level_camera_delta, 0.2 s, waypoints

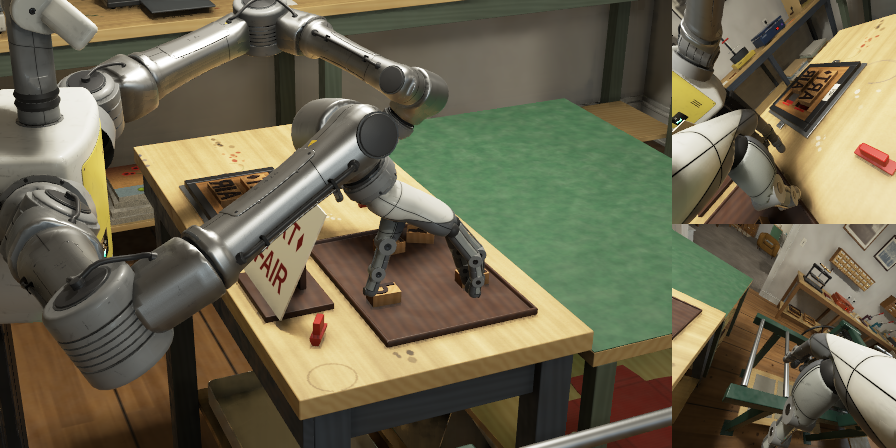R 100 661 1206, 0 100 0, 100 0 9, 104, tips 9 -10 133, 25 112 135, 7 113 135, -11 113 131. L 37 854 1891, -1 100 0, 100 1 4, 34, tips 13 -16 134, 17 -86 135, 7 -47 80, -11 -44 71. Base. Camera 928, 0 44 90, 100 0 0

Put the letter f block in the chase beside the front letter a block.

R500500500500500500500 L557501477500509499500t500500500i500500500m500500500r500500500
